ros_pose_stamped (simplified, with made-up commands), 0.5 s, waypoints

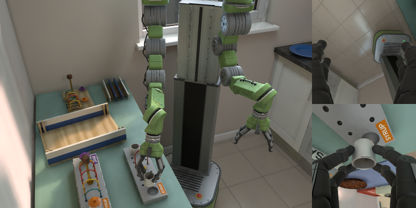R 689 7 93, 41 5 -91, -14 99 0, 28, tips 18 -23 146, 18 22 146, -18 22 146, -18 -22 146. L 371 379 127, 0 0 -100, 0 -100 0, 126, tips 18 74 147, 18 -74 147, -18 -74 147, -18 74 147. Base. Camera 1428 335 974, -78 -31 -55, -36 93 -1
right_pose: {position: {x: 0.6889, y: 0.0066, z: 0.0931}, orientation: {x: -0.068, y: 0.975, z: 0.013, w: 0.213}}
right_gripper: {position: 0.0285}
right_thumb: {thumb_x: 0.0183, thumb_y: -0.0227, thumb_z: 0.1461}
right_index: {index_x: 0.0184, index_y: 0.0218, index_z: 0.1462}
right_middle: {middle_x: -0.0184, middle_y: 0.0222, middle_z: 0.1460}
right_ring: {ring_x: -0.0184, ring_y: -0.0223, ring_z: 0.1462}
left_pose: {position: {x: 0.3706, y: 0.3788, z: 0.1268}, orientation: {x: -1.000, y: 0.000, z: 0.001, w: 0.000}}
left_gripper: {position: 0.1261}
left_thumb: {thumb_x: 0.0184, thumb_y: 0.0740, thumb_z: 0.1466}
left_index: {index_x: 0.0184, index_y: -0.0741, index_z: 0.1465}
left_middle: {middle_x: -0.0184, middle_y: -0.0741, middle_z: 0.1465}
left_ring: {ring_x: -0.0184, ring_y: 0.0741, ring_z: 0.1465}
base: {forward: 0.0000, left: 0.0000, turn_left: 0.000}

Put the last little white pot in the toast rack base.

right_pose: {position: {x: 0.6967, y: 0.0260, z: 0.0701}, orientation: {x: -0.089, y: 0.972, z: 0.020, w: 0.217}}
right_gripper: {position: 0.0137}
right_thumb: {thumb_x: 0.0182, thumb_y: -0.0158, thumb_z: 0.1442}
right_index: {index_x: 0.0184, index_y: 0.0095, index_z: 0.1424}
right_middle: {middle_x: -0.0184, middle_y: 0.0129, middle_z: 0.1436}
right_ring: {ring_x: -0.0184, ring_y: -0.0098, ring_z: 0.1424}
left_pose: {position: {x: 0.3705, y: 0.3787, z: 0.1269}, orientation: {x: -1.000, y: 0.000, z: 0.000, w: 0.000}}
base: {forward: -0.0002, left: 0.0000, turn_left: 0.000}
